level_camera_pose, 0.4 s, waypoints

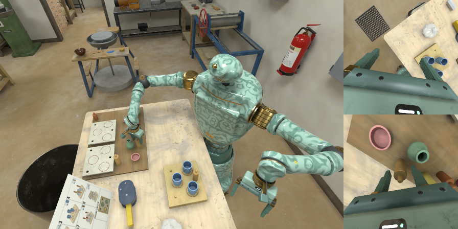R -260 995 727, 1 100 0, -86 1 51, 55. L 274 743 240, -22 94 -27, -79 0 62, 110. Base. Camera 1828, -2 72 70, 100 3 0
R435749432501600500414501551055 L569686310478594473421500562110 B500500500

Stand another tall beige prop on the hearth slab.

R435751432501600499414501551054
